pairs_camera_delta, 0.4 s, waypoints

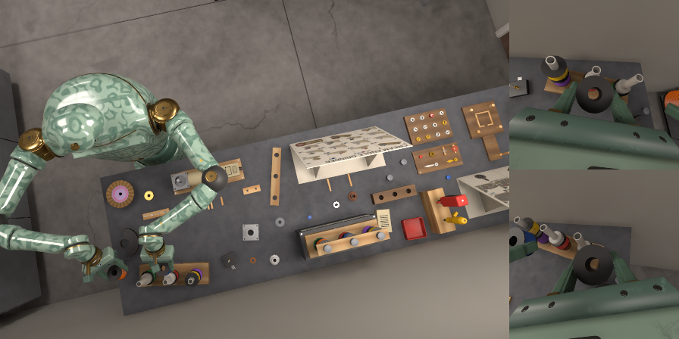R -526 397 1159, 36 65 67, -84 53 -7, 57. L -353 382 1168, 0 75 66, -100 1 -1, 57. Base. Camera 1405, 1 -12 -99

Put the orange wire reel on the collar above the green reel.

R: position x=+0 y=-1 z=-1 rotation rx=-0.2 ry=+0.0 rz=-0.1 grip=-10 | L: position x=+1 y=+51 z=+3 rotation rx=-7.4 ry=+0.0 rz=-0.1 grip=-10 | base forward=+0 left=+0 turn_left=+0.0
